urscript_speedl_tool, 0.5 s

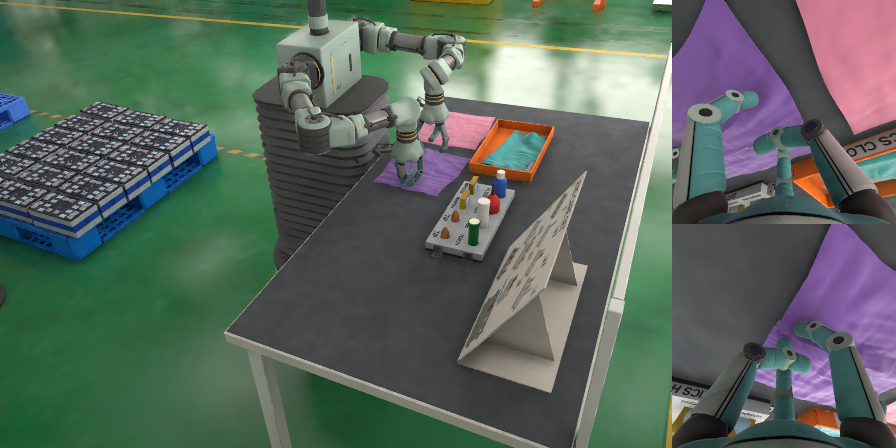R 133 972 1555, 0 100 1, 52 0 86, 19, tips 0 23 117, 20 11 149, -6 3 145. L 240 952 1749, 0 100 0, 52 0 85, 56, tips 0 -26 111, 36 -20 147, -35 -20 146. Base. Camera 990, -5 58 81, 100 9 0

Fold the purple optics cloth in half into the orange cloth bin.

speedl(in_tool([0.000, 0.000, 0.000, 0.00, 0.00, 0.00]), a=5) # right
rq_move(255) # right
set_thumb([0.000, 0.000, 0.000]) # right
set_index([-0.019, -0.011, -0.007]) # right
set_middle([0.000, 0.000, 0.000]) # right
speedl(in_tool([0.000, 0.000, 0.000, 0.00, 0.00, 0.00]), a=5) # left
rq_move(155) # left
set_thumb([0.000, 0.000, 0.000]) # left
set_index([0.000, 0.000, 0.000]) # left
set_middle([0.000, 0.000, 0.000]) # left
set_base([0.000, 0.000, 0.000])
